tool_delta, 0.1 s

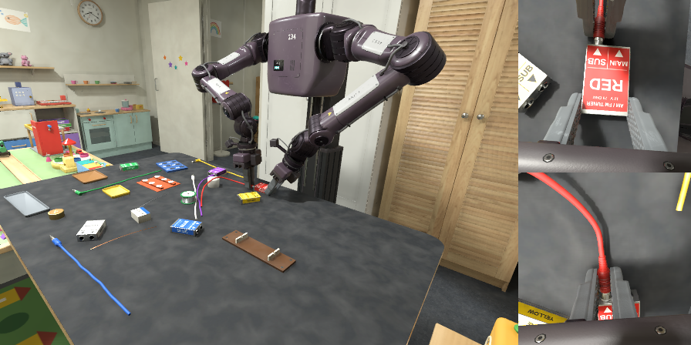R -23 384 957, 9 99 -6, 56 0 83, 11. L 58 383 916, -43 85 30, 57 -1 82, 45. Base. Camera 402, 1 33 94, 100 -3 0

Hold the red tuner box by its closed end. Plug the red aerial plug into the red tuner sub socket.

R488501502500498500489 L505499506500502501490 B500500500
